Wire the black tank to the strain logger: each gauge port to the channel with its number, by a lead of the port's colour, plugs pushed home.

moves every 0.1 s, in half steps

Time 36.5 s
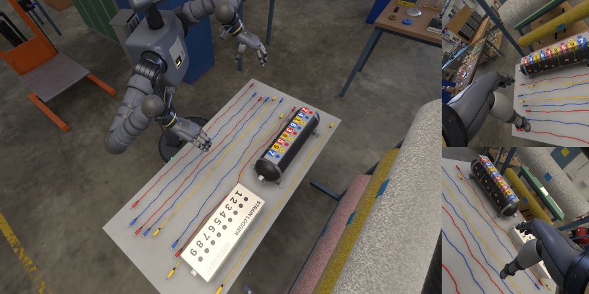C559 R459680367500600500597500474096t515488623i521606624m504606625r487607622l472604602e376684371 L518658452500600500403500526096t515512623i521394624m504394625r487393622l472396602e506624537

hold
R500496500 L500496500
R500486500e500488500 L500486500e500488500
R500474500e500474500 L498474501e500472500
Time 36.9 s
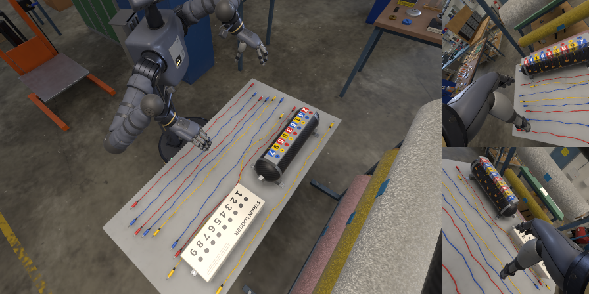C559 R459677367500600500597500474096t515488623i521606624m504606625r487607622l472604602e376682371 L518655452500600500403500526096t515512623i521394624m504394625r487393622l472396602e506623537

R499462503e500462500 L498464501e500462500
R499454503e502456499 L499454503e500458500
R500448500e503452498 L500446500e499454498
R500450500e502452499 L500450500e499454498
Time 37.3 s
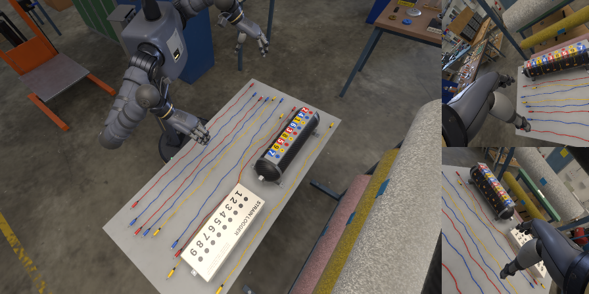C559 R459667367500600500597500474096t515488623i521606624m504606625r487607622l472604602e376673371 L518645452500600500403500526096t515512623i521394624m504394625r487393622l472396602e506614537

R500454500e500454500 L500454500e500454500
R500458500e500456500 L500458500e500456500
R500458500e498458501 L500460500e500458500
R498456501e500458500 L500458500e500458500
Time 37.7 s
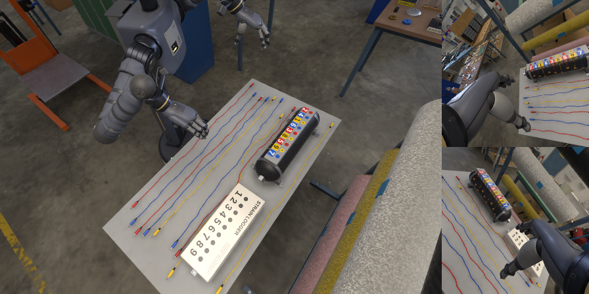C559 R459657367500600500597500474096t515488623i521606624m504606625r487607622l472604602e376663371 L518635452500600500403500526096t515512623i521394624m504394625r487393622l472396602e506604537

R500458500e500458500 L501458502e500458500
R500458500e500458500 L498456501e500458500
R500458500e500458500 L498458501e500458500
R499460503e500460500 L500462500e500460500
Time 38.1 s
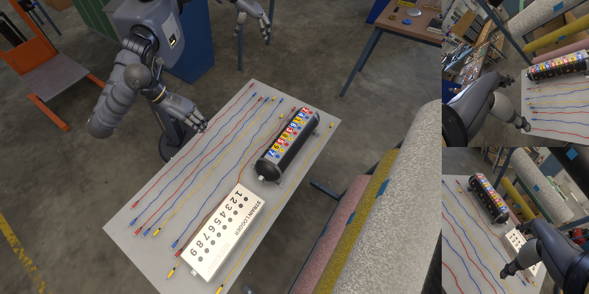C559 R459648367500600500597500474096t515488623i521606624m504606625r487607622l472604602e376654371 L518626452500600500403500526096t515512623i521394624m504394625r487393622l472396602e506595537

R501462502e498462501 L501464502e500462500
R500464500e498464501 L501462502e501462502
R500470500e498466504 L500468500e503464501
R500480500e496476505 L500480500e503474501
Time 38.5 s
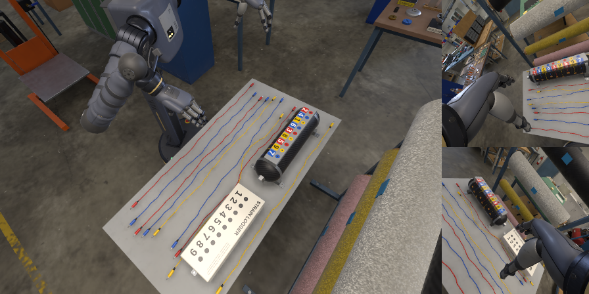C559 R459641367500600500597500474096t515488623i521606624m504606625r487607622l472604602e376645371 L518619452500600500403500526096t515512623i521394624m504394625r487393622l472396602e506586537

hold
hold
hold
hold
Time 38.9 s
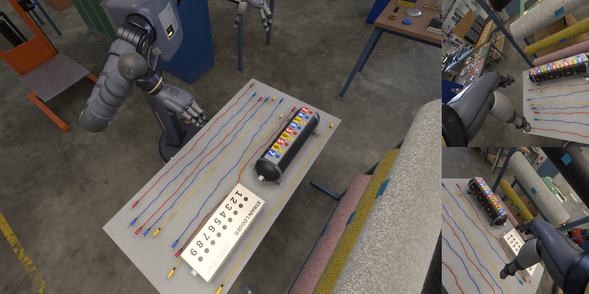C559 R459640367500600500597500474096t515488623i521606624m504606625r487607622l472604602e376644371 L518619452500600500403500526096t515512623i521394624m504394625r487393622l472396602e506585537

hold
hold
Li499500500m500509500r500502501
Li497500500m500530494r500525500l501510505
Li495500500m501553474r501555484l504540505
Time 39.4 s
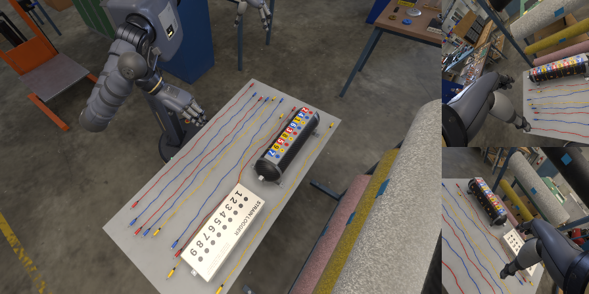C559 R459640367500600500597500474096t515488623i521606624m504606625r487607622l472604602e376644371 L518618452500600500403500526092t515512623i519394624m504415622r487409623l472401605e506585537

Li495500500m502551453r502560458l507562484
Lm502530457r502538446l506552457
Lr501513462l503525456
Lr501501484l500503473
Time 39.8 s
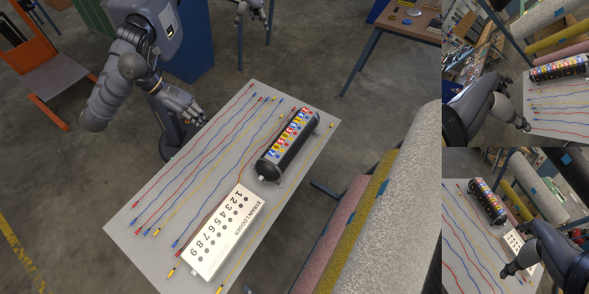C559 R459640367500600500597500474096t515488623i521606624m504606625r487607622l472604602e376644371 L518618452500600500403500526072t515512623i515395624m506456576r490460569l479462566e506585537

Lr501500496l500500493
Lm500500499l501500498
Rm500499500 Lr500500499l501500498
Ri498500500m500485500r500492501l500499501
Ri496500500m500453485r500462496l502480507
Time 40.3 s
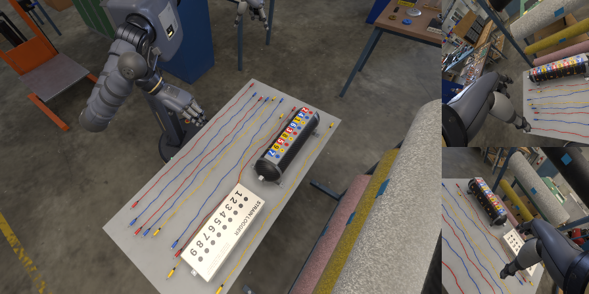C559 R459640367500600500597500474096t515488623i520606624m504597625r487601622l472603603e376644371 L518618452500600500403500526072t515512623i515395624m506456574r490460566l479462560e506585537

Ri495500500m501445465r502437471l505448498
Rm502458453r502446450l507437471 Ll500499499
Ri498500500m502482464r502473451l505458452
Rr501495473l502486464
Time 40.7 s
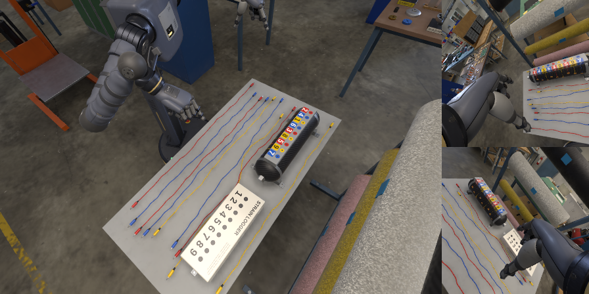C559 R459640367500600500597500474072t515488623i516604624m506545580r489540576l479538578e376644371 L518618452500600500403500526072t515512623i515395624m506456574r490460566l479461560e506585537

Rl500500482
Rr500501497l500501495
Rr500500498l500501497
Rr500500499 B500500496
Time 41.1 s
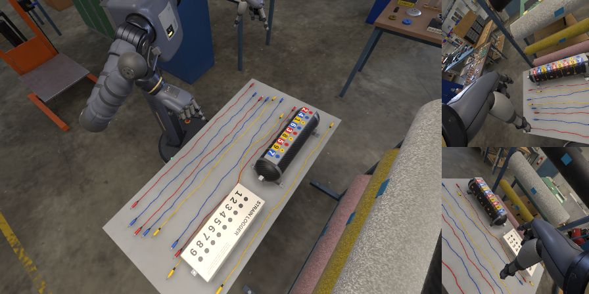C559 R459640367500600500597500474072t515488623i516605624m506543575r490540567l478539561e376644371 L518618452500600500403500526072t515512623i515395624m506456574r490460566l479461559e506585537

Rl501500499 B501500489
B502500479
R497500499 L498500497 B502500470
B502500462
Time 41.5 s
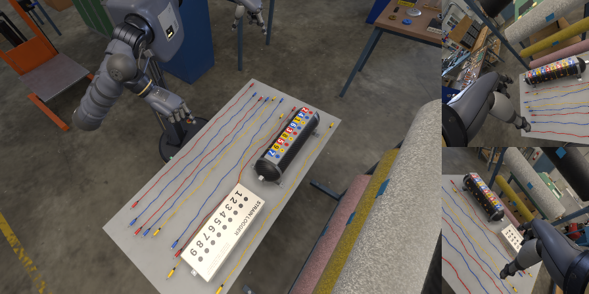C559 R452640364500600500595500469072t515488623i516605624m506543575r490540566l479539560e369644373 L516618445500600500405500531072t515512623i515395624m506456574r490460566l479461559e509585531

B503500454
L497498499 B504500447
B504500441
R499500498 B504500436
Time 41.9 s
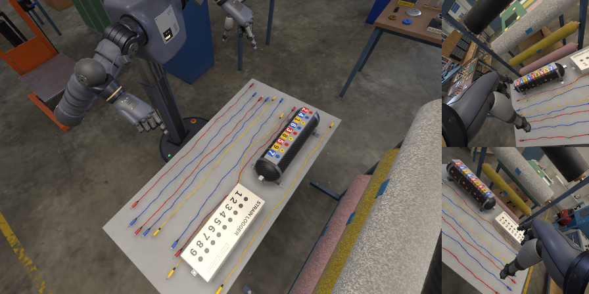C559 R427640357500600500588500452072t515488623i516605624m506543575r490540566l479539560e350644379 L504618424500600500412500548072t515512623i515395624m506456574r490460566l479461559e513585513

R497500499 B505500431
B505500426
B505500423
B505500421
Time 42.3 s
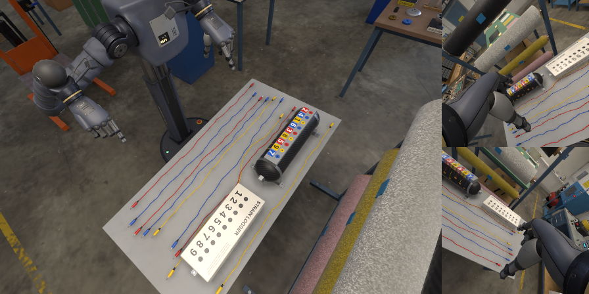C559 R395640354500600500575500433072t515488623i516605624m506543575r490540566l479539560e326645393 L486618402500600500425500567072t515512623i515395624m506456574r490460566l479461559e514585487

R498498501 L498500501 B506499419
B506499419
B505499420
B505499422
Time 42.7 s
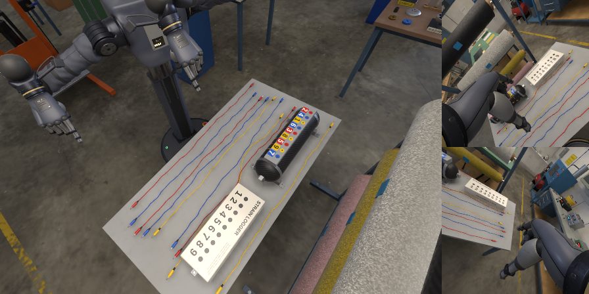C559 R360640359500600500556500417072t515488623i516605624m506543575r490540566l479539560e303645414 L460618384500600500444500583072t515512623i515395624m506456574r490460566l479461559e509585459

B505499424
B505499427
B505500432
B504500438
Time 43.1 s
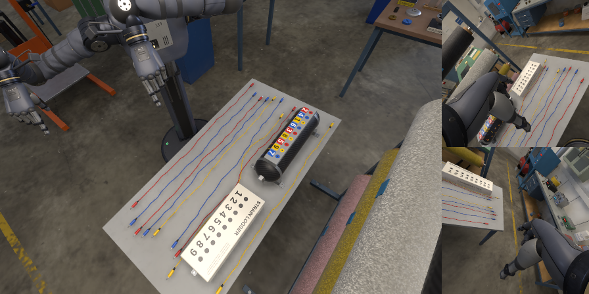C559 R332640371500600500536500407072t515488623i516605624m506543575r490540566l479539560e288645438 L435618373500600500463500593072t515512623i515395624m506456574r490460566l479461559e498585436

R503500501 B504500444
B503500450
B503500457
R503498501 L503498501 B502500465
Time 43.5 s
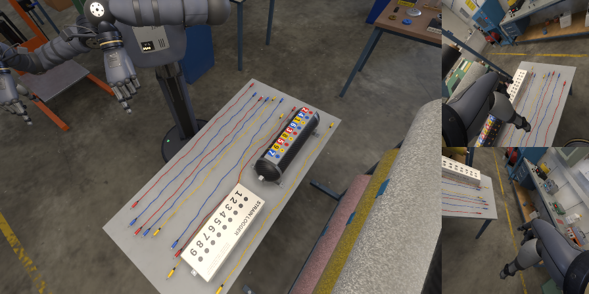C559 R316640381500600500524500403072t515488623i516605624m506543575r490540566l479539560e280645456 L418618370500600500476500597072t515512623i515395624m506456574r490460566l479461559e488585421

B502500474
R503500498 L504500499 B501500483
L506500501 B501500492
B504500498
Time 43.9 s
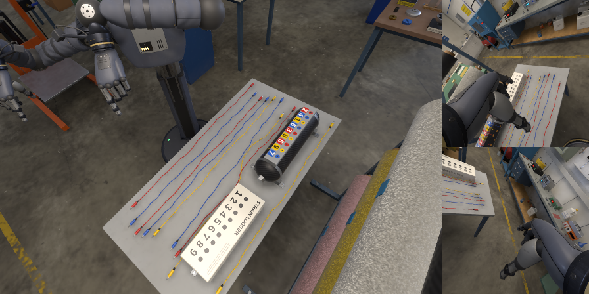C559 R310640386500600500518500402072t515488623i516605624m506543575r490540566l479539560e278644463 L412618369500600500482500598072t515512623i515395624m506456574r490460566l479461559e484585416

R503498501 B512500500
B525500500
B537500500
B547500500
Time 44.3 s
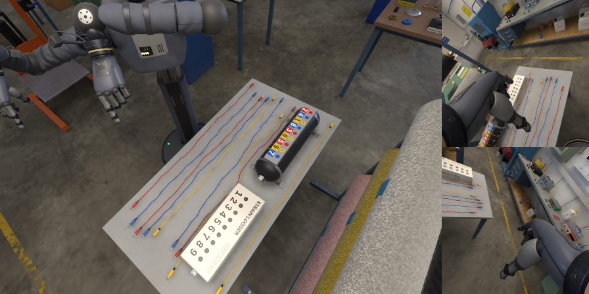C559 R312640375500600500518500402072t515488623i516605624m506543575r490540566l479539560e280644453 L413618358500600499482501598072t515512623i515395624m506456574r490460566l479461559e485585406

B555500500
B560500500
B563500500
B563500500
